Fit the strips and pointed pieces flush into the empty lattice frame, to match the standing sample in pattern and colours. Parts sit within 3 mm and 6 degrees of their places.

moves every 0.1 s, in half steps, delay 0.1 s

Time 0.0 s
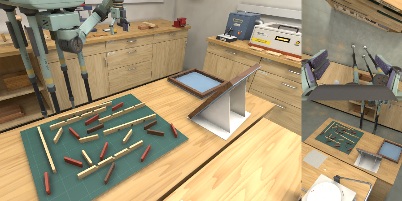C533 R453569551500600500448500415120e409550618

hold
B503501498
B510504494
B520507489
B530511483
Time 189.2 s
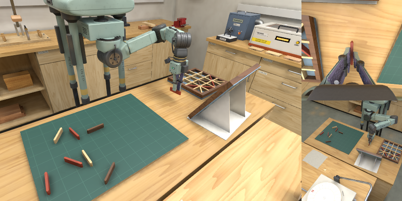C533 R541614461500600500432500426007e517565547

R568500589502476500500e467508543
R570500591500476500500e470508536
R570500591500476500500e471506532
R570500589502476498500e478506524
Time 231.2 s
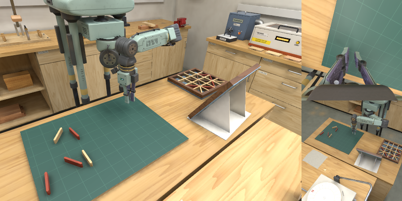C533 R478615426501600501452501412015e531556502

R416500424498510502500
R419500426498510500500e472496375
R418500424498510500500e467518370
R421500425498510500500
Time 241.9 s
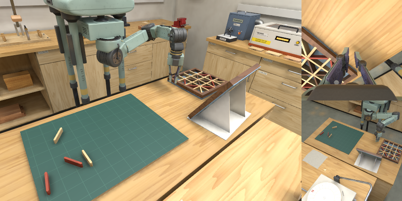C533 R536614482501600500400501507015e501568565

R415500427500496502500e535474461
R415502427e538468452
R415502428e538466444
R415500428498498502500e539464438
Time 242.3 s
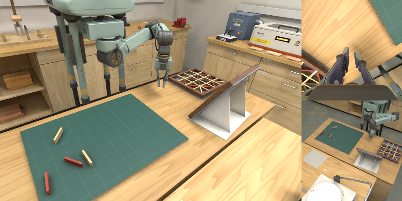C533 R518615467501600501400501505015e508562556

R415500427e545468424
R417500426498498500500e557490412
R417500428498498500500e558498399
R415500427e560506385
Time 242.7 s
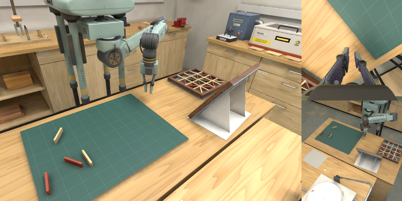C533 R501615452501600501400501504015e518555541

R415500428498498502500e554514374
R413500427498498502500e543512364
R417500428e531510362
R417500428500498500500e518504358
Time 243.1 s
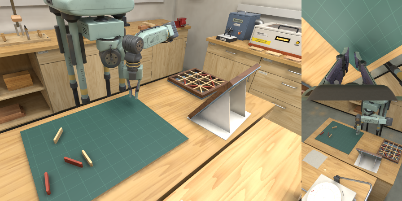C533 R483615437500600500400500502015e529556514

R415500428e500494360
R413500427498498502500e492506359
R415500428498496502500e479504366
R415500427e471510367
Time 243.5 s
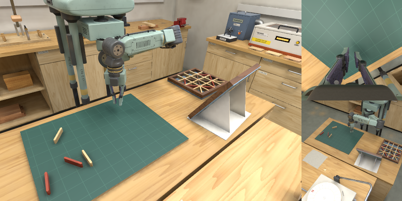C533 R466615422501600501400501501015e531556484

R418500430498498500500e462516375
R417500428498498500500
R415500428
R417500428498498500500
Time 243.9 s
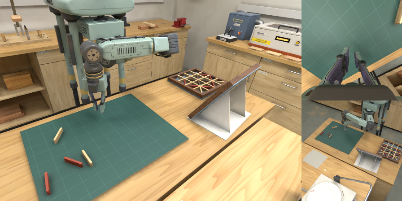C533 R448615406500600501400500499015e523558456

R420498430e431488417
R417498428498498500500e426494420
R418500430e427524416
R424506433498498502500e431532426
